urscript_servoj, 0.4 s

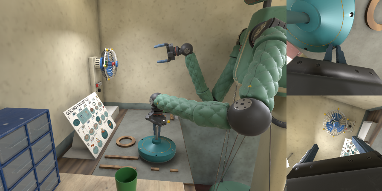R joints 19 -6 -27 134 -21 -75 78, 701 1 1346, 98 11 -17, -10 -42 -90, 110. L joints 29 59 -54 113 57 -83 -79, 611 361 903, 0 -1 -100, 82 -57 1, 13. Torso joints 901. Base. Camera 401 1270 1403, 30 -92 -27, -95 -31 0
servoj([0.3263, -0.1095, -0.4734, 2.3425, -0.3636, -1.3177, 1.3663]) # right
rq_move(0) # right
servoj([0.5084, 1.0297, -0.9361, 1.9643, 1.0000, -1.4444, -1.3800]) # left
rq_move(225) # left
set_torso([0.901])
set_base([0.000, 0.000, 0.0000])

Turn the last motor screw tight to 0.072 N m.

servoj([0.4086, 0.9829, -0.8004, 1.9648, 0.9526, -1.5113, -0.5027]) # left
set_base([0.000, 0.000, -0.0001])
